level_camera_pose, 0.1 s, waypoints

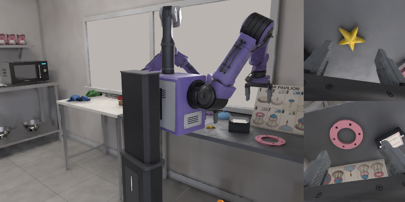R 537 254 1186, 14 98 16, -75 0 66, 94. L 367 450 1483, 9 99 7, -63 0 78, 80. Base. Camera 505, 0 21 98, 100 2 0
R634564546514598516425500566094 L592613621509599507437500578080 B500500500

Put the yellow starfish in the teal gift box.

R634563547513598516425500566094 L586613617508599507436500577080
